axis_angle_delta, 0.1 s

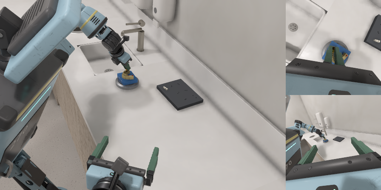R 488 -151 400, 3 100 -7, 100 -3 1, 110. L 256 668 84, 26 40 -88, 84 -55 0, 9. Base. Camera 604 -612 917, -16 78 -61, 97 23 5

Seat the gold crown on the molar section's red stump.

left position: 0.0 0.0 -0.4; gripper: 0.0
base: 0.0 0.0 0.0
